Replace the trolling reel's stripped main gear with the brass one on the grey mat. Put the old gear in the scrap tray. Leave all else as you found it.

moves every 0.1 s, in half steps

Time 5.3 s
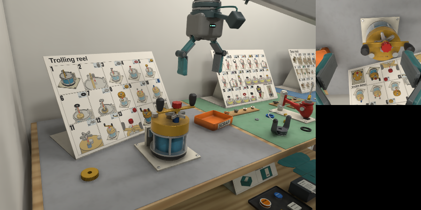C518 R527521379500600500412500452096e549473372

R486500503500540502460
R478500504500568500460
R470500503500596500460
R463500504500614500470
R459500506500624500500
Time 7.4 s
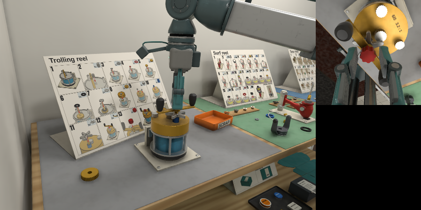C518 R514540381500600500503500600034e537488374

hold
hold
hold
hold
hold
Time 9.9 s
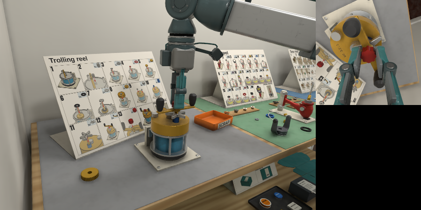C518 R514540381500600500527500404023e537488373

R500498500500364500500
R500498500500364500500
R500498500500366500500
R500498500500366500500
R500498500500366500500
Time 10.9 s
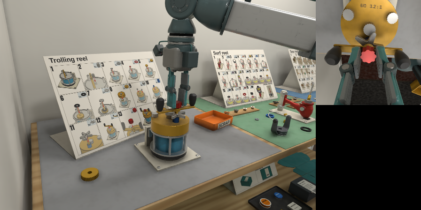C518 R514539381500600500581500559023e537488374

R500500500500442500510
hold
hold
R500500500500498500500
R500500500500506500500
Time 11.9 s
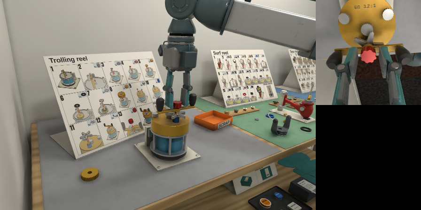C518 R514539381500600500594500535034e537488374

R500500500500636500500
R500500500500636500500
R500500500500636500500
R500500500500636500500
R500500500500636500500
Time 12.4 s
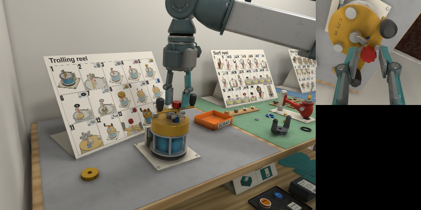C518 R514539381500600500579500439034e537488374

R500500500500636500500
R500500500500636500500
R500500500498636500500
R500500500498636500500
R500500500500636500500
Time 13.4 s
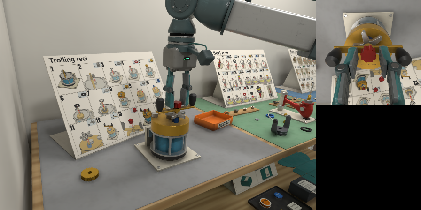C518 R514539381500600500415500448034e537488373

R500500500500636500500
R500500500500636500500
R500500500500636500500
R500500500500636500500
R500500500500636500500
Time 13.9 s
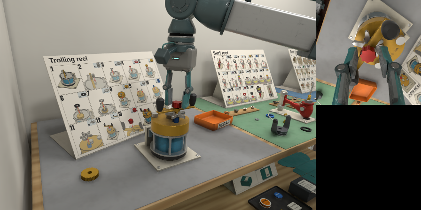C518 R514539381500600500416500554034e537488373

R500500500500636500500
R500500500500636500500
R500500500500628500500
R500500500500590500500
R500500500500548500500
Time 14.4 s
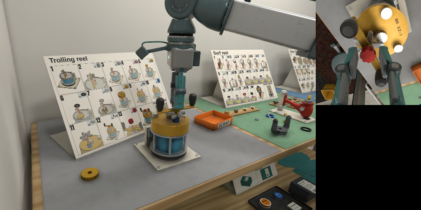C518 R514539381500600500495500600034e537488374

hold
hold
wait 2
R500500500500500500481
hold
hold
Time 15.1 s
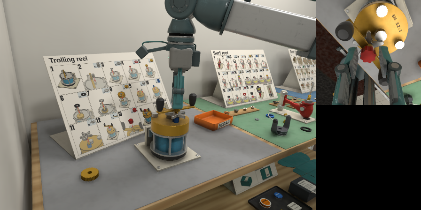C518 R514539381500600500502500600033e537488374

hold
hold
hold
hold
hold
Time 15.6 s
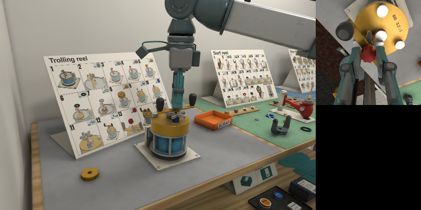C518 R514539381500600500502500600024e537488374

R500500500500476500500
R500500500500432500500
R500500500500394502500
R500498500500374502500
R500498500500368500500
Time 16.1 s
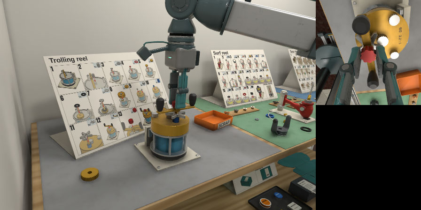C518 R514539381500600500453500588024e537488374

R500498500500366500500
R500498500500364500500
R500498500500364500500
R500498500500364500500
R500498500500366500500
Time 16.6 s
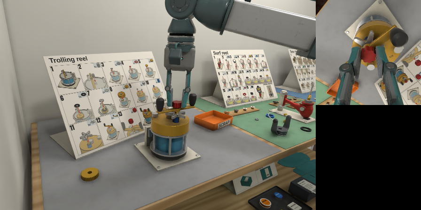C518 R514539381500600500400500507024e537488374

R500498500500366500500
R500498500500366500500
R500498500500364500500
R500498500500364500500
R500498500500364500500
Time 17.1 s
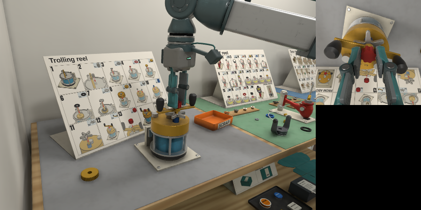C518 R514539381500600500441500419024e537488373

R500498500500366500500
R500498500500366500500
R500498500500366500500
R500498500500364500500
R500498500498364500500
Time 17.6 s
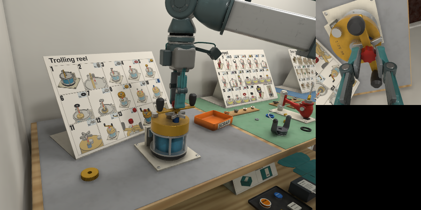C518 R514539381500600500537500407024e537488373

R500498500498364500500
R500498500500366500500
R500498500500366500500
R500498500500366500500
R500498500500364500500
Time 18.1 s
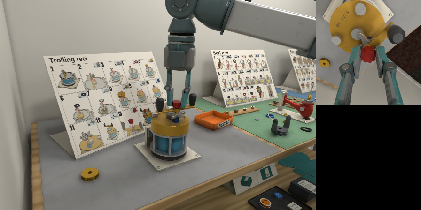C518 R514539381500600500598500482024e537488373

R500498500500364500500
R500498500500364500500
R500498500500366500500
R500498500500386500500
R500498500500424500500
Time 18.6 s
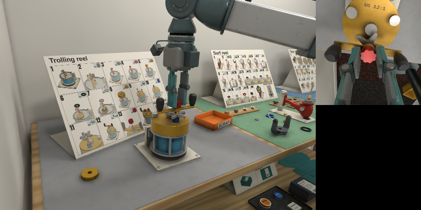C518 R514539381500600500569500572024e537488374

R500498500500460500510
hold
hold
hold
hold
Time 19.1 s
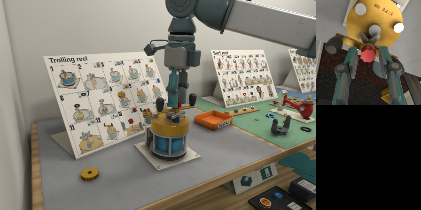C518 R514539381500600500556500583034e537488374

hold
R500502500500524500500
R500502500500568500500
R500500500500606500500
R500500500500628498500
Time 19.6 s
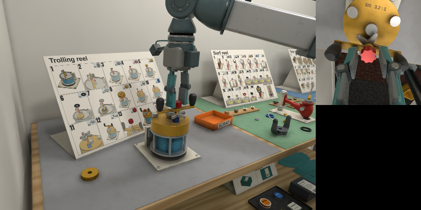C518 R514539381500600500579500561034e537488374

R500500500500634498500
R500500500500636500500
R500500500500636500500
R500500500500636500500
R500500500500636500500
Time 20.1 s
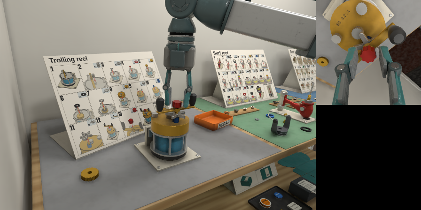C518 R514539381500600500594500465034e537488374

R500500500500636500500
R500500500500636500500
R500500500500636500500
R500500500500636500500
R500500500500636500500
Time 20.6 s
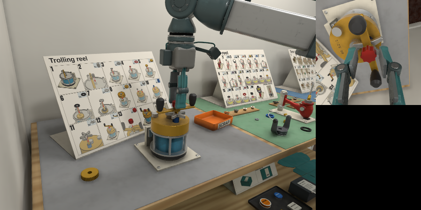C518 R514539381500600500520500402034e537488374

R500500500500636500500
R500500500500636500500
R500500500500636500500
R500500500500636500500
R500500500500636500500
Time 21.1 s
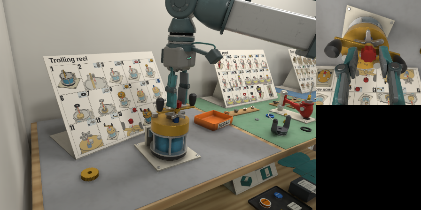C518 R514539381500600500427500432034e537488373

R500500500500636500500
R500500500500636500500
R500500500500636500500
R500500500500636500500
R500500500500636502500
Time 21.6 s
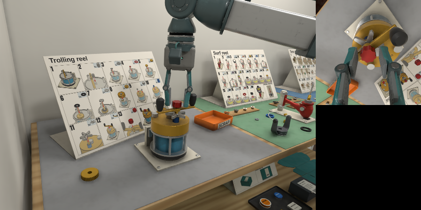C518 R514539381500600500404500527034e537488373

R500500500500636502500
R500500500500636500500
R500500500500636500500
R500500500500636500500
R500500500500612500500
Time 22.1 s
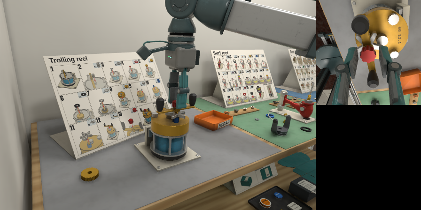C518 R514539381500600500472500596034e537488373

R500500500500568500500
hold
hold
hold
hold
R500500500500500500481
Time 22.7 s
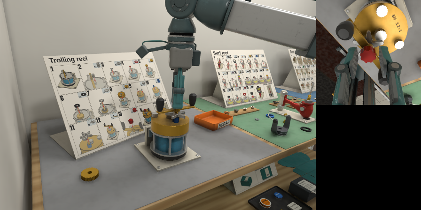C518 R514539381500600500502500600034e537488373

hold
hold
hold
hold
hold
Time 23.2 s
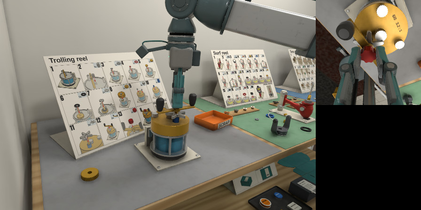C518 R514539381500600500502500600024e537488373

hold
hold
R500500500500476500500
R500500500500434500500
R500498500500394500500
